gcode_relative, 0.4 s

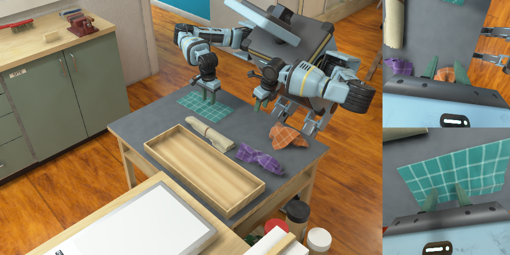R 449 -157 895, -1 -3 -100, 7 -100 3, 43. L 405 121 971, -1 -25 -97, -100 1 1, 40. Base. Camera 1425 945 1890, -48 -62 -62, -76 65 -6

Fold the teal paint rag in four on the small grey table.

T1 G91 G1 X-5.9 Y40.1 Z6.8 A-2.0 B0.0 C0.0 S39.8
